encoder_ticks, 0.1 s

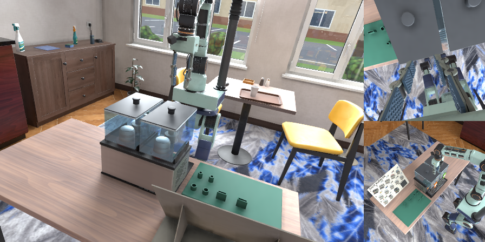R joints -7 6 2 100 -1 73 9, 445 61 412, 1 -1 -100, -1 -100 1, 44. Torso joints 348. Base. Camera 1327 389 691, -85 -29 -44, -37 92 11
1968,2115,2068,3191,2041,2880,2154,44,348,0,0,2048

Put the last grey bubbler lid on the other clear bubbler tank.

1969,2052,2068,3249,2043,2892,2152,44,348,0,0,2048
